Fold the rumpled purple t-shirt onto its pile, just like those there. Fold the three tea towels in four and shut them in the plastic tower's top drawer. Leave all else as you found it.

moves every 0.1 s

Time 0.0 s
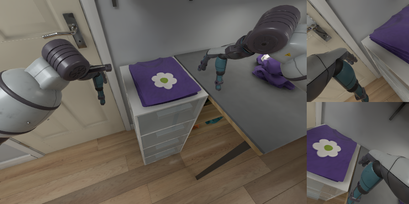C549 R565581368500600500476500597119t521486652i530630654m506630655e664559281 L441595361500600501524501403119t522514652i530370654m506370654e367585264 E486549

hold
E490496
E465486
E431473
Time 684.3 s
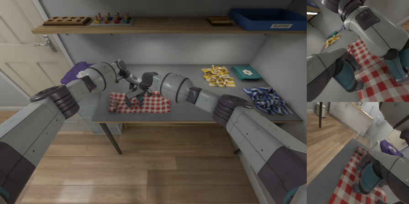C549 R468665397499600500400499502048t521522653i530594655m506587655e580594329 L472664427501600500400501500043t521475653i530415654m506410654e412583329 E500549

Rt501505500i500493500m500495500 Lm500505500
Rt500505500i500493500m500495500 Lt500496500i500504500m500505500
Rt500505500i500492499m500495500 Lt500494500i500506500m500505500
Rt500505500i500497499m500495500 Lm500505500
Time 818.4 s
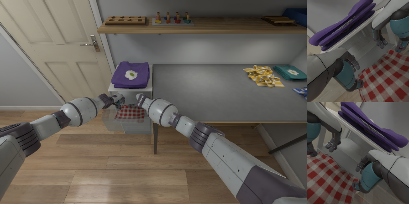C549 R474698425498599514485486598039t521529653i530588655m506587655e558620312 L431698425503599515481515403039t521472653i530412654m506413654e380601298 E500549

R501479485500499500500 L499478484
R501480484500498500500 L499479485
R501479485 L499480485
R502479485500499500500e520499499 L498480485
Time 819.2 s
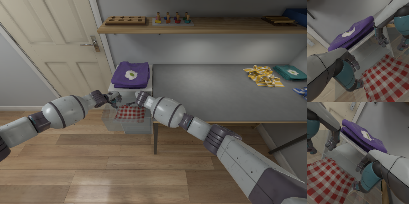C549 R475679413497599514482486597039t521529653i530588655m506587655e574621310 L429678413503599514481514403039t521472653i530412654m506413654e365593288 E500549

R501474491498499499500 L499474491498500500500
R502474491497499500500 L499474491497500500500
R502474491497499500500 L499474490
R501473490498499499500 L498473490498500501500
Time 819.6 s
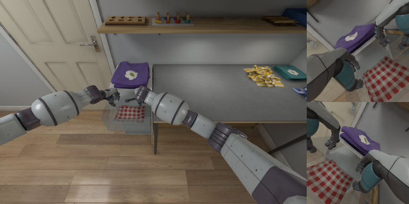C549 R476668408498599511481488597039t521529653i530588655m506587655e578618311 L429667408502599512481512403039t521472653i530412654m506413654e359586286 E500549

R501476491498499499500e508492506 L498475491
R501485494e506493505 L499484495498501500500
L500496498
hold
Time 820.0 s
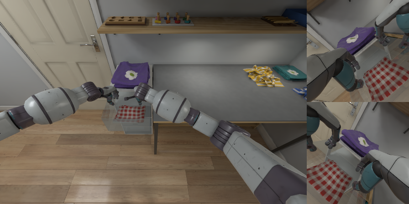C549 R476663406498599510480490597039t521529653i530588655m506587655e581616312 L429662406502600510480510402039t521472653i530412654m506413654e357582285 E500549

hold
hold
hold
R509485494501504500500t500496500i500503500m500504500 L503484495501504500500t500504500i500496500m500496500
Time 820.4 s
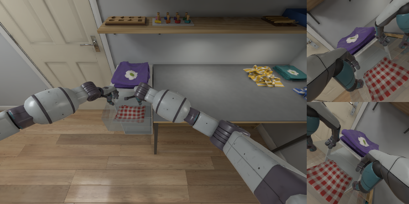C549 R477662406498599510480490598039t521529653i530588655m506587655e581616312 L429661406502600509480510403039t521472653i530412654m506413654e357582285 E500549

R519470488501509500500t500494500i500506500m500506500 L506469492502508499500t500505500i500494500m500494500
R524461485502510500500i500505500 L507459490502510499500
R524464483501510500500e517496497 L508462488501510499500i500498500e488476495
R524465484501510500500e516495499 L507462489501510499500
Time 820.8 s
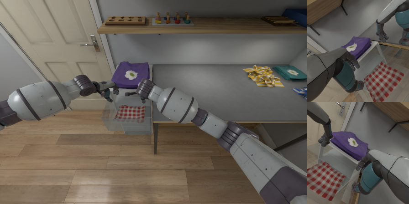C549 R486647400499599513495487599050t521523653i530593655m506593655e588616311 L432645402504599512466513407049t521477653i530407654m506407654e351575283 E500549

R523464486501511499500e513494500 L506462490501510499500
R523465485501511499500e511495500 L507463490501511499500
R523464485501510499500e510494501 L507462490501511499500
R523466485502510499500e510495501 L508465490501511498500
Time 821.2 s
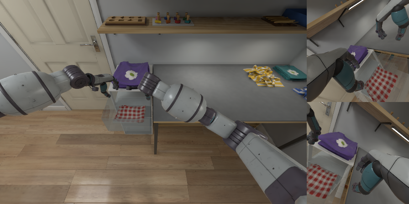C549 R496632394501599516510485598050t521523653i530593655m506593655e594614310 L435629397507599514452515414050t521477653i530407654m506407654e347566280 E500549

R524468485503510498500 L509467491502511497500
R524469486503510498500 L510469492503511497500
R523470486503509498500 L510469493503511497500
R523470485503510498500 L509470492502511497500
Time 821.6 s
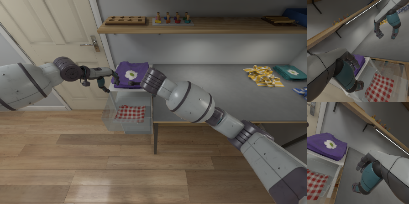C549 R506619387504598520523479595050t521523653i530593655m506593655e598612309 L439616394513598517440521423050t521477653i530407654m506407654e345561277 E500549

R523469486504510497500e507491504 L510470492502512496500
R523469486504510497500e507489506 L510469492502512496500
R522471486503509498500e507489506 L509471493502511497500
R515481490501507499500e508487507 L506480495502508498500
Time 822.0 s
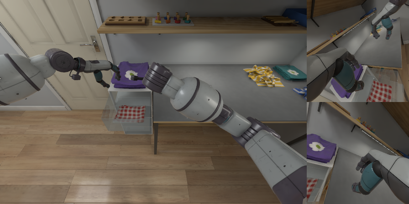C549 R516606382509596525535473590050t521523653i530593655m506593655e601609311 L444604391520596518429526435050t521477653i530407654m506407654e344558276 E500549

R509488495501504499500e509481510 L504487497501505499500
R504491497501502498500e513472514 L502493498500503499500
R500491497501501499500e520452522 L502494499500502499500
R504492497500502500500e527432526 L502493499501502499500
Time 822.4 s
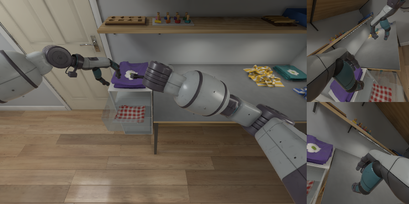C549 R517602380511596527537470588050t521523653i530593655m506593655e607596317 L445600390521596518426528438050t521477653i530407654m506407654e344557276 E500549

R510494496499503500500e525434520 L503493498501503499500
R511494496499503500500e516456511 L503493497500503499500
R508492496500503500500e508473506 L502492498500503499500
R505495497e504485504 L501495499
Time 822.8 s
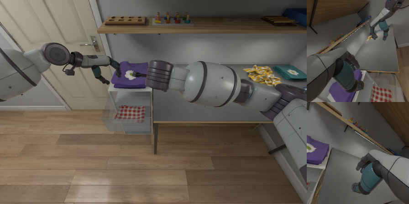C549 R521599379513595527541470586050t521523653i530593655m506593655e615576323 L446597389523596518424529442050t521477653i530407654m506407654e343557276 E500549

Re501493502
hold
hold
hold
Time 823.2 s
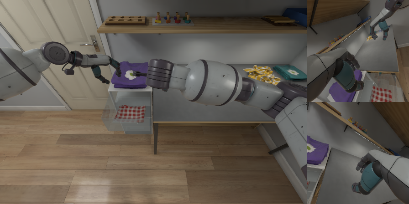C549 R521599379513595527541470586050t521523653i530593655m506593655e615574323 L446597389523596518424529442050t521477653i530407654m506407654e343556276 E500549

B502498498
B506494494
B513489489
L503501502 B520483483
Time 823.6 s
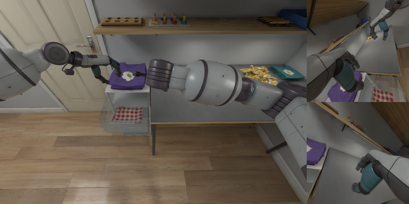C548 R521599379513595527541470586050t521523653i530593655m506593655e615574324 L446596389524595518424530442050t521477653i530407654m506407654e343557275 E500549

B526477478
B531472473
B535469470
B537466467
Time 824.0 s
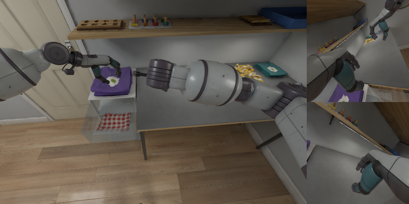C549 R521599379513595527541470586050t521523653i530593655m506593655e613574322 L446597389524596518424529442050t521477653i530407654m506407654e341557272 E500549

B540464465
B541462463
B542461462
B541462463
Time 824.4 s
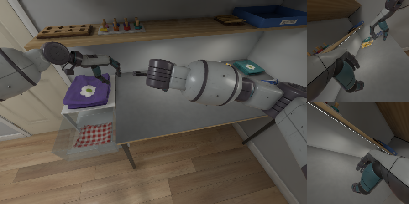C549 R521599379513595527541470586050t521523653i530593655m506593655e612574322 L446597389524596517424529442050t521477653i530407654m506407654e341556271 E500549

B540464465
L499499499501500500500 B537466467
L498499498 B534470470
B529474474
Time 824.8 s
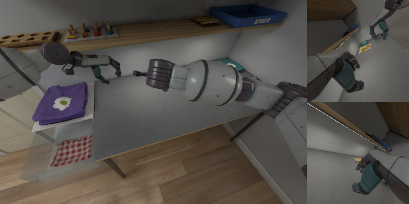C549 R521599378512596527541471586050t521523653i530593655m506593655e613574322 L446597389523596518424529442050t521477653i530407654m506407654e341556273 E500549

B524479479
B518484484
B512489490
B506495495
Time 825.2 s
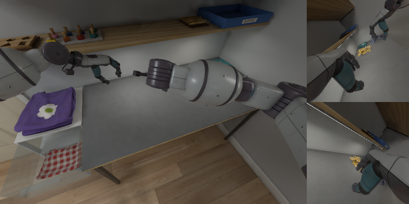C549 R521599378512596527541471586050t521523653i530593655m506593655e614574322 L446597388523596518424529442050t521477653i530407654m506407654e342556275 E500549

hold
B501500499
R498499499 B501499499
B503497498
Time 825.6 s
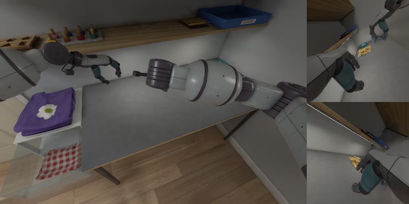C549 R521599379513595527541470586050t521523653i530593655m506593655e616574323 L446597389524595518424530442050t521477653i530407654m506407654e344557276 E500549

B504496497
B505496496
B505496495
B505495495
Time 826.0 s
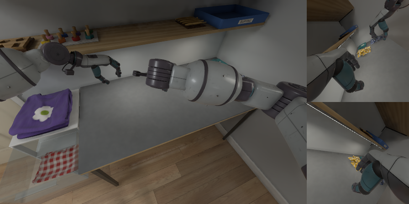C549 R521599379513595527541470586050t521523653i530593655m506593655e615574323 L446597389523596518424530442050t521477653i530407654m506407654e343557275 E500549

B506495495
B507495495
B507494494
B507493494
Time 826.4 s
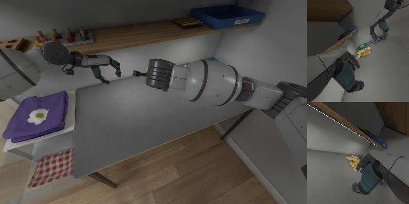C549 R521599379513595527541470586050t521523653i530593655m506593655e615574323 L446597389523596518424530442050t521477653i530407654m506407654e343556275 E500549

B508493493
B508493493
B508493493
B508493493
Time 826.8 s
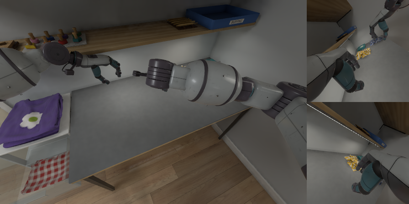C549 R521599379513595527541470586050t521523653i530593655m506593655e615574323 L446597389523596518424530442050t521477653i530407654m506407654e343557275 E500549

B508493493
B508493493
B508493493
B508493493
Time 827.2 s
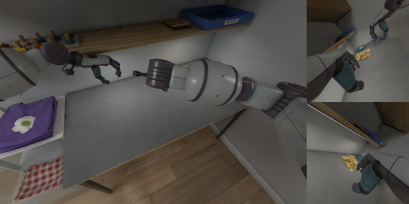C549 R521599379513595527541470586050t521523653i530593655m506593655e615574323 L446597389523596518424530442050t521477653i530407654m506407654e343557275 E500549

B508494493
B507494494
B507494494
B506494495
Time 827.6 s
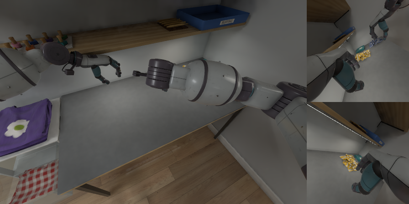C549 R521599379513595527541470586050t521523653i530593655m506593655e615574323 L446597389523596518424530442050t521477653i530407654m506407654e343557275 E500549

B506495495
B505496496
B504497496
B504497497
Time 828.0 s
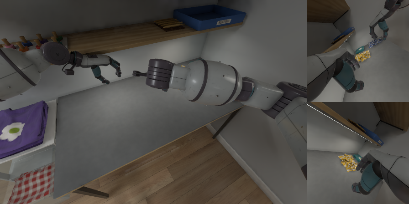C549 R521599379513596527541470586050t521523653i530593655m506593655e615574323 L446597389523596518424530442050t521477653i530407654m506407654e343556276 E500549

B503497497
hold
B501499499
hold
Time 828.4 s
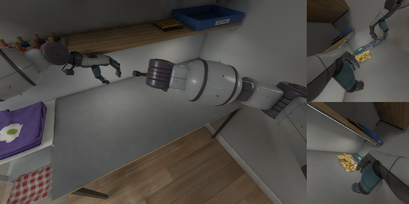C549 R521599379513596527541470586050t521523653i530593655m506593655e615574323 L446597389523596518424530442050t521477653i530407654m506407654e343557276 E500549

hold
B501499499
B502498498
B503498497
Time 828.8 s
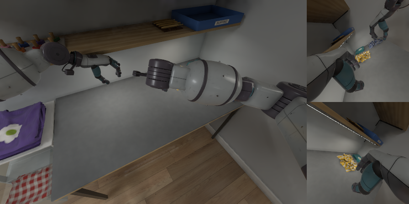C549 R521599379513595527541470586050t521523653i530593655m506593655e615574323 L446597389523595518424530442050t521477653i530407654m506407654e343557276 E500549

B503497497
B504497497
B504497497
B504497497
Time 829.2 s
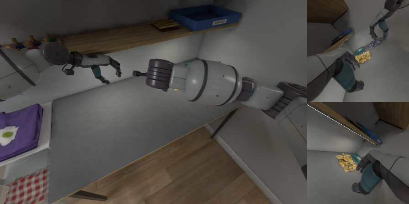C549 R521599379513595527541470586050t521523653i530593655m506593655e615574323 L446597389523596518424530442050t521477653i530407654m506407654e343557276 E500549

B504497497
B503497497
B503497497
hold
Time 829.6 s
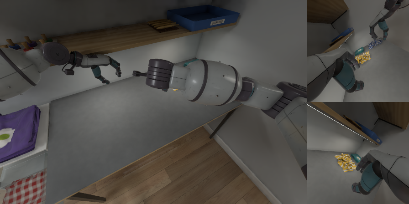C549 R521599379513595527541470586050t521523653i530593655m506593655e615574323 L446597389523596518424530442050t521477653i530407654m506407654e343557276 E500549

B502499499
hold
hold
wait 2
L500500500500500500500
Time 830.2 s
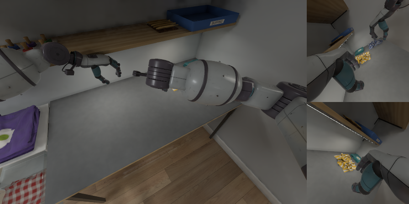C549 R521599379513595527541470586050t521523653i530593655m506593655e615574323 L446597389523596518424530442050t521477653i530407654m506407654e343556276 E500549

hold
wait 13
R500503500 L500503500
R500510500499500500500e500507502 L500510500499500500500e501518501
R500518500e502509508 L500519500e501534501
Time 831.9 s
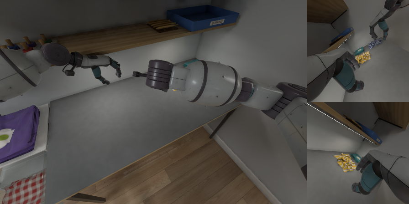C549 R521600378513596526541471586050t521523653i530593655m506593655e615574323 L446597388523596518424529442050t521477653i530407654m506407654e344558276 E500549

R500525500499500500500e504509513 L500527500e501544502
R500525501e504504515 L499526501500500500500e500544501
R500526500e504503514 L500526500e501543501
R500523499e503504513 L500523499500500500500e501539501
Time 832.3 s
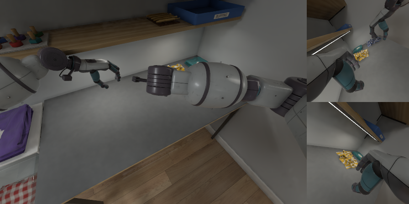C549 R521601371513596526541471587050t521523653i530593655m506593655e617566321 L446599381523596517424529441050t521477653i530407654m506407654e344566269 E500549

R500519499e502507511 L501519499e501535502
R500518500e501509510 L501519500e501532502
R500519500e501510509 L500519501e501531502
R500519501e500511508 L500519501e501531501
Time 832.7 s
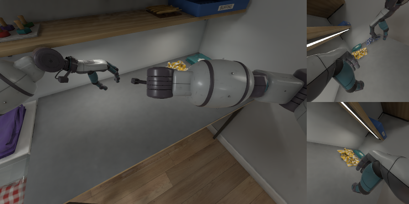C549 R521599366512596526541471586050t521523653i530593655m506593655e618559321 L446596377523596517424529441050t521477653i530407654m506407654e344569265 E500549

R500518501e500511507 L500518500e501530501
R500518500e500512506 L500519500501500500500e501530501
R500519500e500513506 L500519500e502531501
R500519500e500514505 L500519500e502532501
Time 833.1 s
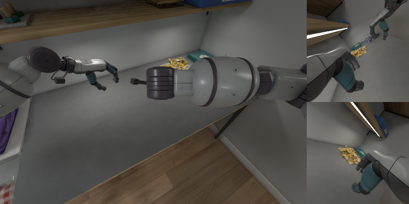C549 R521597363513596526541471587050t521523653i530593655m506593655e618554320 L446594373523596518424529442050t521477653i530407654m506407654e345572263 E500549

R500519501e500514505 L500518500e503532501
R500517500501500500500e500513505 L500516501e504532502
R500511500e500511505 L500512501e504530503
L500505500501500500500e504521502
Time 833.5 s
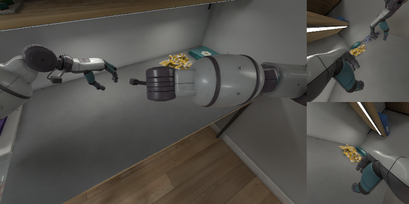C549 R521594361512596527541470586050t521523653i530593655m506593655e618550320 L446591371523596518424529442050t521477653i530407654m506407654e346576261 E500549

Le503510500
hold
hold
hold
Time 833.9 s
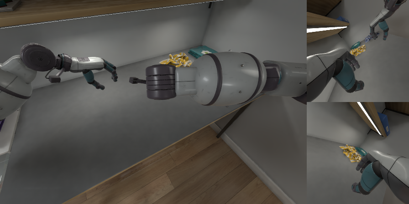C549 R521593361513596527541470586050t521523653i530593655m506593655e618549320 L446590371523595519424530442050t521477653i530407654m506407654e347578261 E500549

E500499
E504488
E512465
E520441
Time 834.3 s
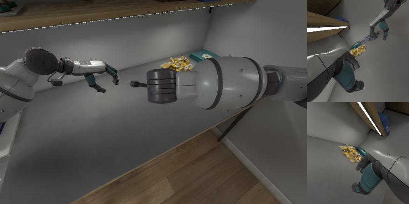C546 R523594360513596527542471586050t521523653i530593655m506593655e619550318 L448591371524595518423530443050t521477653i530407654m506407654e347578262 E501546

E523432
E518446
hold
hold
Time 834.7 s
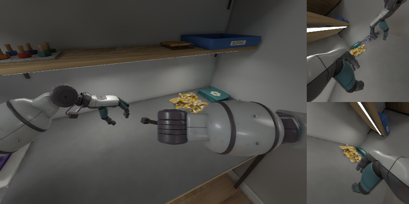C532 R533598355515596525549471582050t521523653i530593655m506593655e626554305 L459595372525595516419530449050t521477653i530407654m506407654e350582271 E505532

hold
hold
hold
hold
R500509508498501501500e499494502 L504511504499501501500
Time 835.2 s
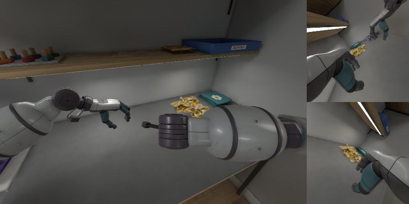C531 R533598355515596525549471582050t521523653i530593655m506593655e626554304 L460596372525596516419530450050t521477653i530407654m506407654e350582272 E506532

R500517516496501503500e499490502 L508522508498501503500
R500521521494501504500e499495501 L510528511498501503500
R500519519494501503500 L509524511498501503500
R500512511497501502500 L506515506
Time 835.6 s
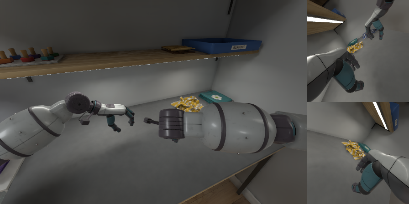C531 R533606362512598517552479583050t521523653i530593655m506593655e625552305 L463606376521597512417524450050t521477653i530407654m506407654e355587276 E506532

hold
hold
hold
hold
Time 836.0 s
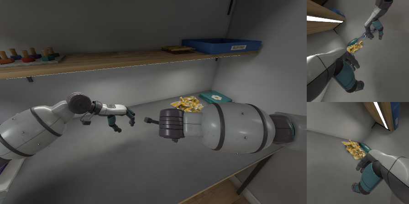C531 R533606362511598517552479583050t521523653i530593655m506593655e625553305 L464606376521597512417524450050t521477653i530407654m506407654e356588277 E506532

B504496496
L500501500 B511488488
B519479480
B524473475
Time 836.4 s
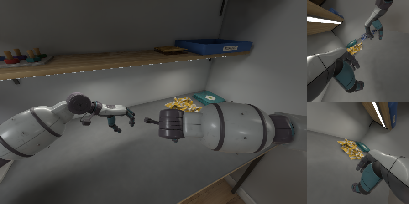C531 R533606362512598518552479583050t521523653i530593655m506593655e623553305 L464607376521597513417525450050t521477653i530407654m506407654e354588275 E506532

B527469472
B528468471
B526471473
B521476477
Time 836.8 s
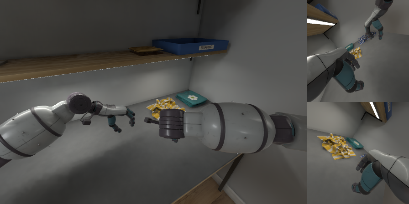C531 R533607362511598517552480583050t521523653i530593655m506593655e622553304 L463607376521597512417524450050t521477653i530407654m506407654e353588275 E506532

B515483483
B507492492
hold
hold
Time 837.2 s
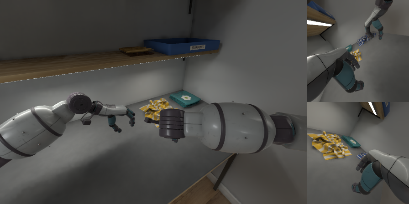C531 R533607362511598517552480583050t521523653i530593655m506593655e625553305 L464607376521597512417524450050t521477653i530407654m506407654e356588277 E506532

hold
hold
hold
hold
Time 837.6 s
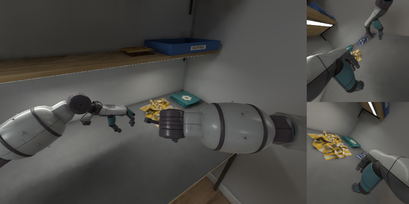C531 R533607362511598517552479583050t521523653i530593655m506593655e625553305 L463607376521597512417524450050t521477653i530407654m506407654e356588277 E506532

hold
hold
hold
hold
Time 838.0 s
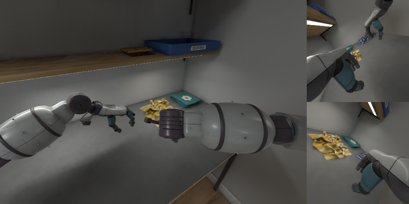C531 R533607362511598517552479583050t521523653i530593655m506593655e625553305 L464607376521597512417524450050t521477653i530407654m506407654e356588277 E506532

R496501507499501501500t500502500i500499500 L503501514499499501500t500499500i500502500m500502500
R492502514499502501500t501505500i500497500m500498500 L504502527499498502500t500497500i500501500m500501500
R490503519498502501500t500502500i500498500 L506502534499497502500t500492500i500504500m500502500
R490503519498502501500t500503500i500498500 L505502534499497503500t500499500i500500501m500500501
